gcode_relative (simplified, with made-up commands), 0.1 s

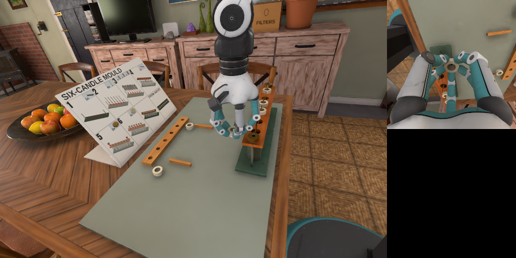R 446 152 170, 0 0 -100, 63 -78 0, 27, tips 0 -21 146, 20 -6 146, 13 17 146, -13 17 146, -20 -6 146. Base. Camera 275 525 455, 52 -64 -56, -82 -56 -12

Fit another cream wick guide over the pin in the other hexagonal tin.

G91 G1 X-8.4 Y-17.6 Z10.0 A0.2 B-0.1 C1.6 S12.0
